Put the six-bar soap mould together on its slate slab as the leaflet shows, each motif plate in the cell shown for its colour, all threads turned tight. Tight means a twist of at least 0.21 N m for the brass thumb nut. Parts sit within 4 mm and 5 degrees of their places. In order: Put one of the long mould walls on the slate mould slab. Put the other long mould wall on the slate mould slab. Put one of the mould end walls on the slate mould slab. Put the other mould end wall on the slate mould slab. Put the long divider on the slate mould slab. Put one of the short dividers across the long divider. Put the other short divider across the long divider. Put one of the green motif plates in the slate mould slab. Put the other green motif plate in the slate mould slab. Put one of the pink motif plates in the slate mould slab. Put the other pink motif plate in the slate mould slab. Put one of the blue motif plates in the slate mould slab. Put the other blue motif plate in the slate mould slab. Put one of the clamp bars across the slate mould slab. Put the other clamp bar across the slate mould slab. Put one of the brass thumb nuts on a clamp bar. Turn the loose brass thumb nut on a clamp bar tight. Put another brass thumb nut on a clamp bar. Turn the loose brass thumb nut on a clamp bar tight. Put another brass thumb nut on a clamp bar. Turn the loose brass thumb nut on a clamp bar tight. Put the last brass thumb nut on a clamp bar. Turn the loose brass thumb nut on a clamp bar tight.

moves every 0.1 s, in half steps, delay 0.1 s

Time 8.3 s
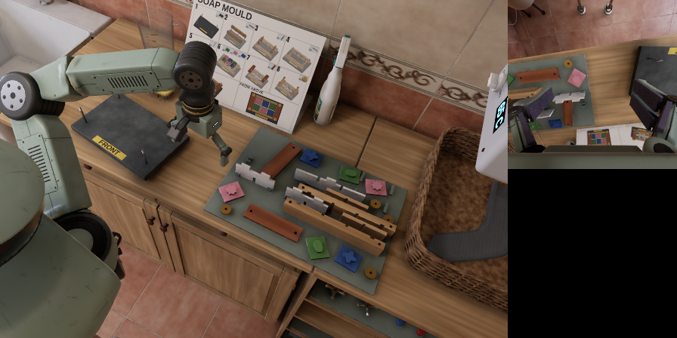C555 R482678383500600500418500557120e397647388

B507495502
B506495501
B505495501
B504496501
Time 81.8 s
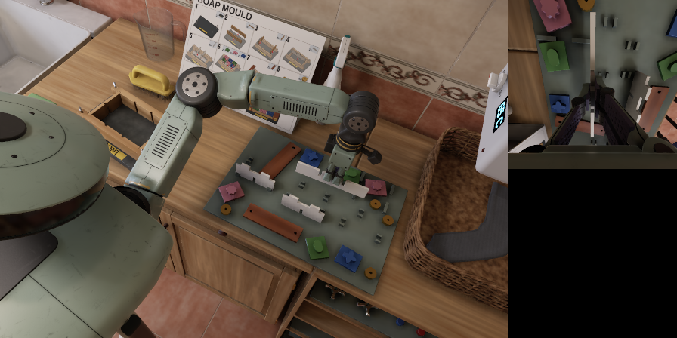C555 R567705388500600500460500408005e480658408

R413446529500504500500
R389470536
R381486538498504502500
R377492538498506502500
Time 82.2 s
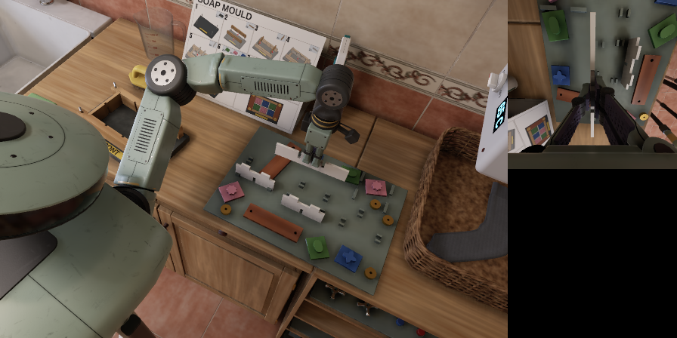C555 R548694394501600500458501409005e464652411

R373494540500506502500
R377494538500504504500
R375494538498504504500
R377494538498506502500
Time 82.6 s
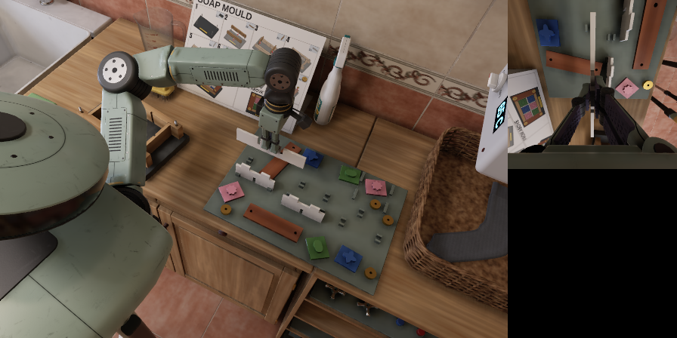C555 R521692403501600501454501411005e438654414

R375494538
R379494538500504502500e389520470
R379494538500506502500e388506454
R375496538e390502442
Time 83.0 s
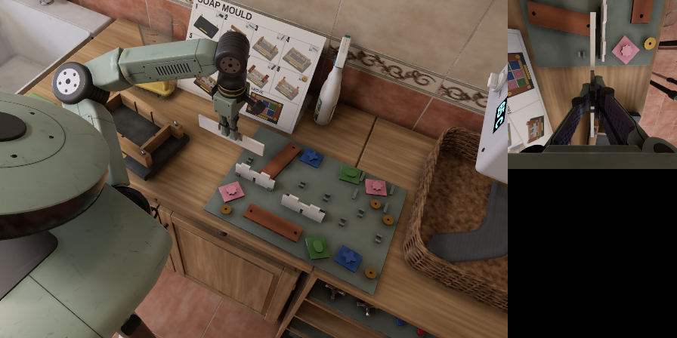C555 R495691411501600500451501413005e412659410

R373496540500504502500e396500431
R377498538500506502500e405492421
R377498538500506502500e415498423
R375498538500504502500e425496418
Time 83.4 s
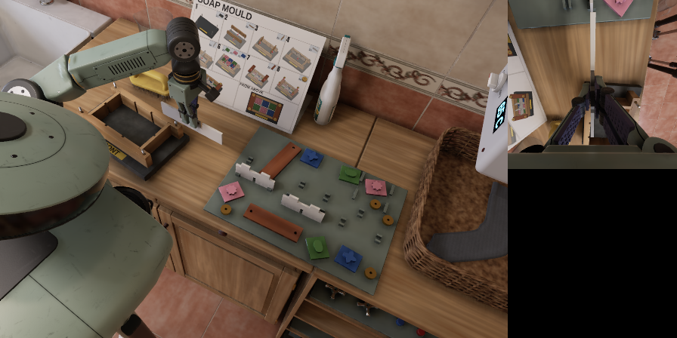C555 R468690419500600500448500415005e389660396

R375500540500504502500e435498420
R379500538500504502500e447492422
R381502538500504500500e456502433
R387510536500504500500e464504441
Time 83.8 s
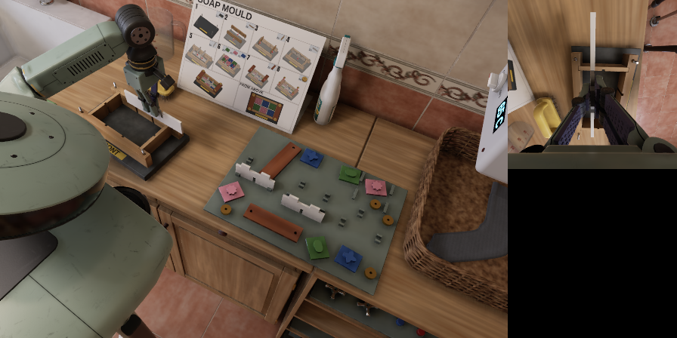C555 R442690428500600500445500417005e375659379

R407520529500504502500e474500451
R443530518e483506471
R474536509e488514486
R492530504
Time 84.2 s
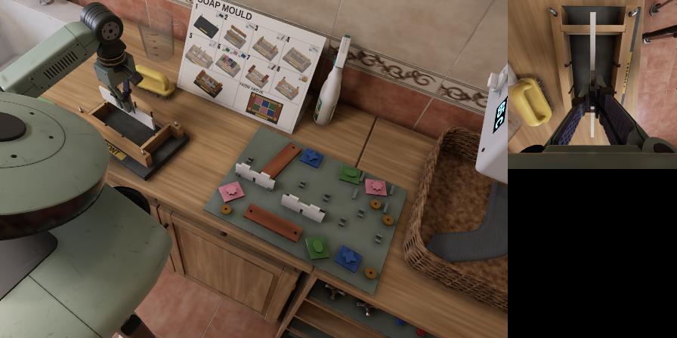C555 R425695433500600500443500418005e369661368

R500516502
R502506500
R500504500
R500502500
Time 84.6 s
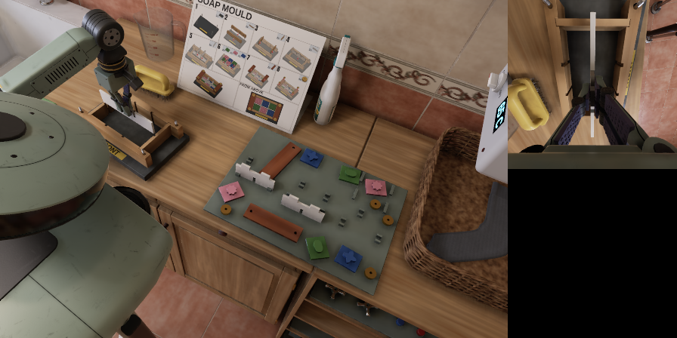C555 R425698433500600500443500418005e368663368

hold
hold
R500502500
R500506500
R500510500
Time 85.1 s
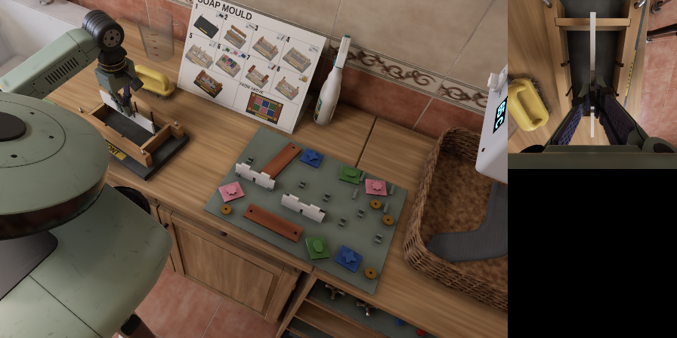C555 R425699433500600500443500418005e368663368

R500512498
R500512498
R500510500
R500512500
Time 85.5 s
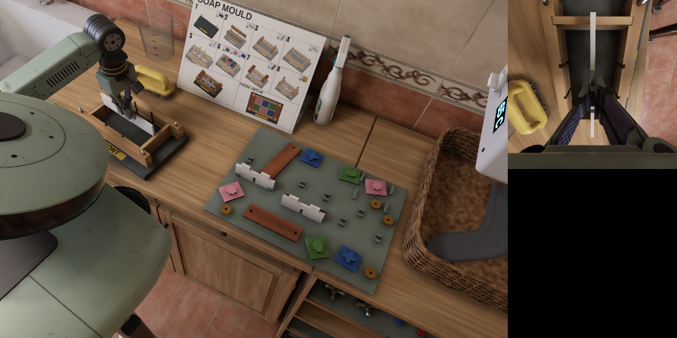C555 R425701433499600500443500418005e367664368

R500512500
R500510500
R500510500
R500512500
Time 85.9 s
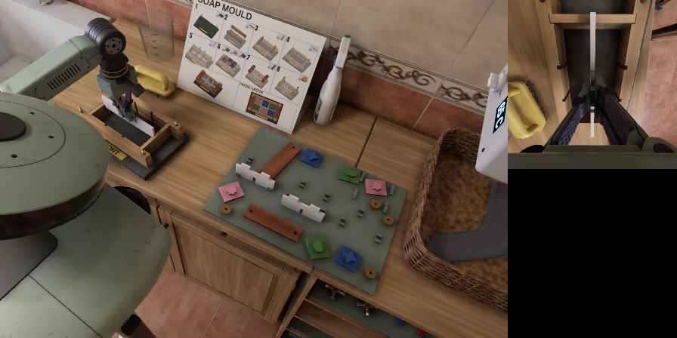C555 R425704433500600500443500418005e367665368

R500512500
R500510500
R500510500
R500512500
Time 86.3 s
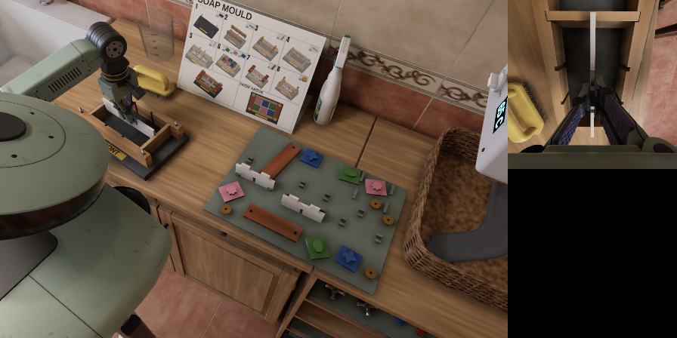C555 R425706433500600500443500418005e366667368

R500512500
R500510500
R500510500
R500510500
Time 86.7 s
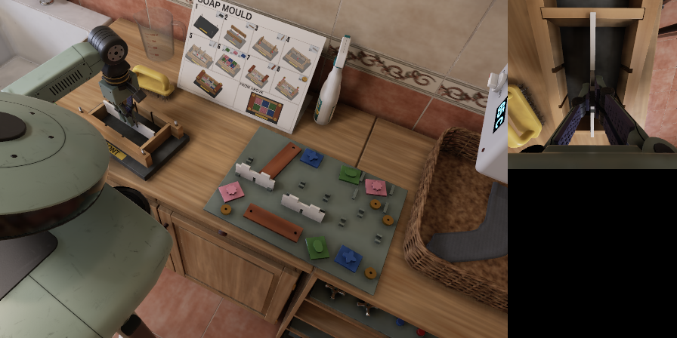C555 R425709433500600500443500418005e366668368

R500512500
R500512500
R500510500
R500508500
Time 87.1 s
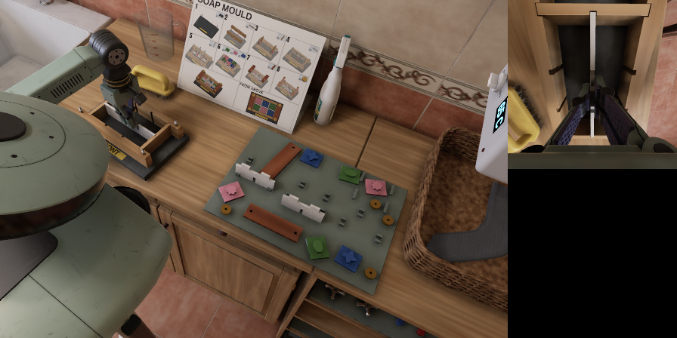C555 R425711433500600500443500418005e365669368

hold
R500500500
hold
hold
hold
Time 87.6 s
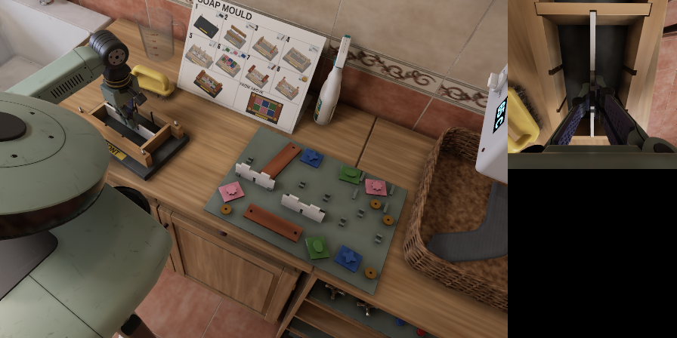C555 R425711433500600500443500418005e365669368

hold
hold
R500500500500500500514
hold
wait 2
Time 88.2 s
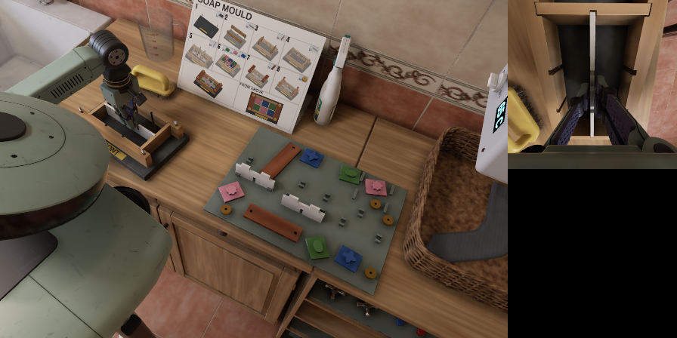C555 R425711433500600500443500418014e365669368

hold
hold
R500482500
R502460498500500500504
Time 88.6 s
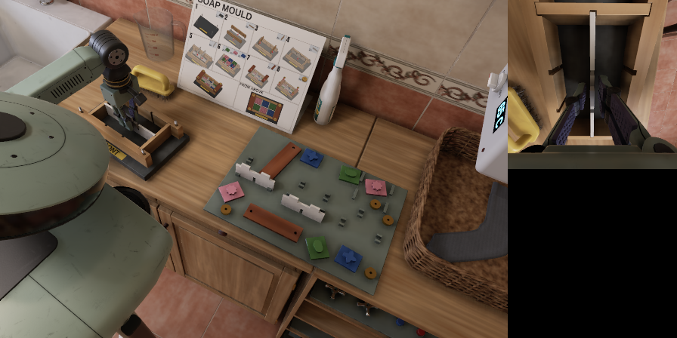C555 R425711433500600500443500418020e365669368

R516438491
R536432485
R567450472500498500500
R597476461500496500500
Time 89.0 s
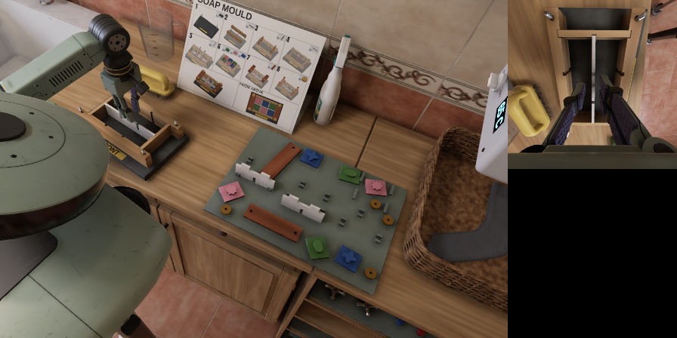C555 R430698431500600500443500418024e368663369

R609492452500496500500
R611496452500496500500e538486553
R611500452498496498500e544492563
R611504452498496498500e550504572
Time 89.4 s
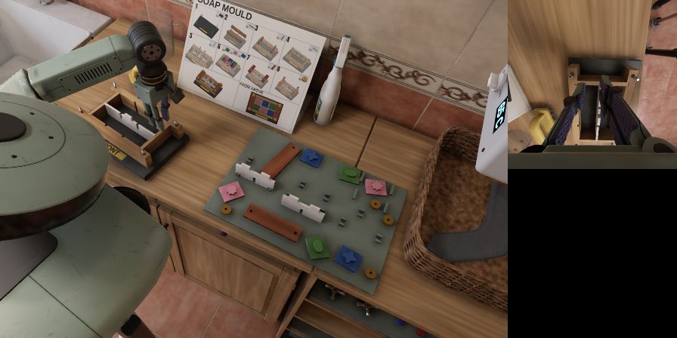C555 R453696420499600501446500416024e375657377

R610504450500496498500e560496570
R612506450500496498500e570484564
R611506452500494498500e580490569
R612508450e590496571
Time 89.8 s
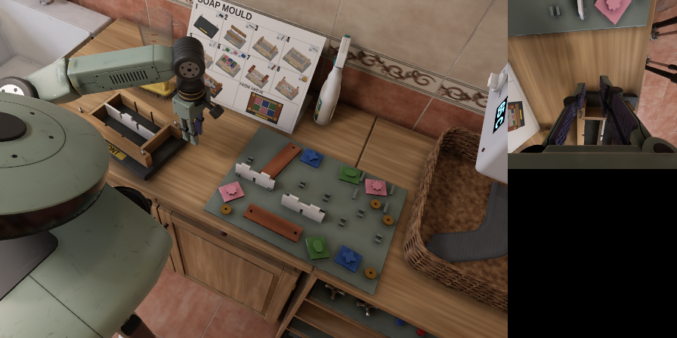C555 R474697411499600500448500414024e388654392

R611508452498496498500e598504571
R611508452500496498500e606500561
R613508452500496498500e616506556
R609508454500496498500e615504544
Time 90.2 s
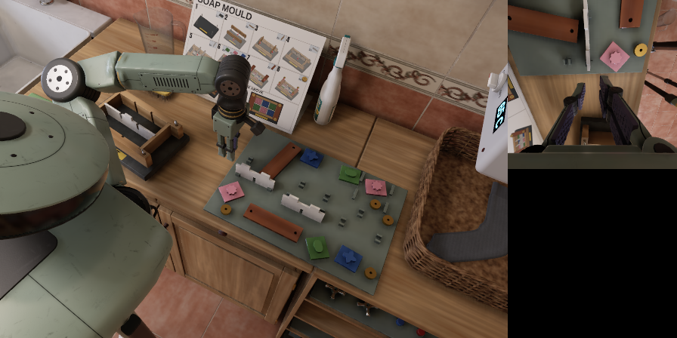C555 R501699399499600500451500413024e410653406

R595508459500496498500e605514537
R579508465500496498500e591516527
R553514478
R528520491
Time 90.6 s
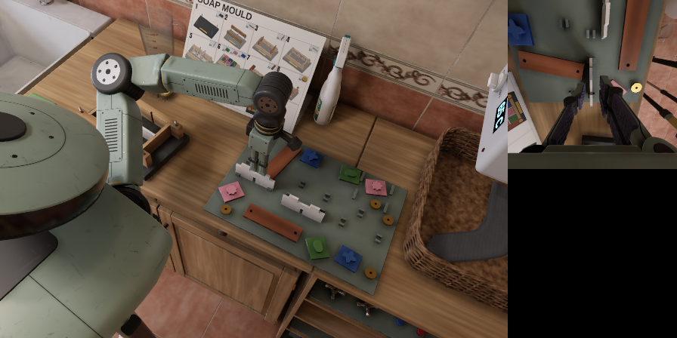C555 R520700391499600500454500411024e434656414

R510516498
R502510500
R500506500
R500504500
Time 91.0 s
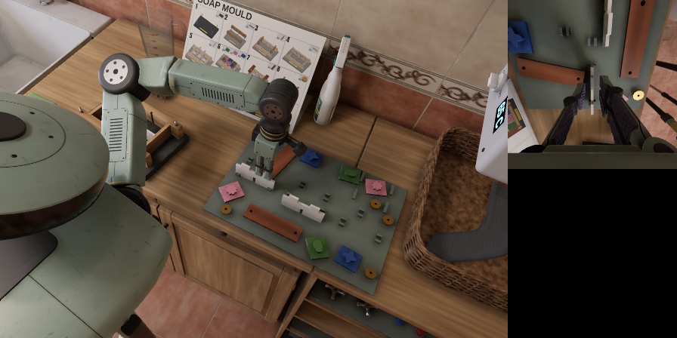C555 R523703390500600500454500411024e437656415

hold
hold
R500514500
R500528500
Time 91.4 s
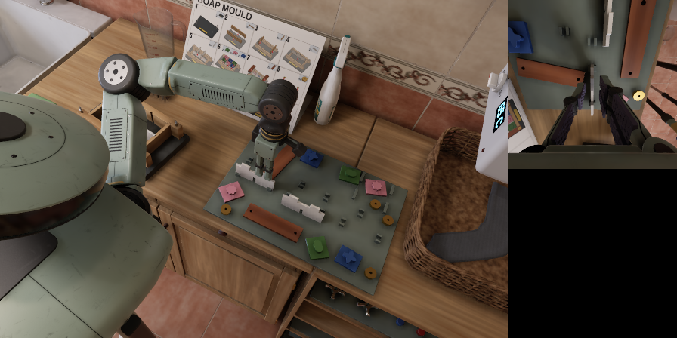C555 R523704390500600500454500411024e437657415

R500534500
R500534500
R500532500
R500528500
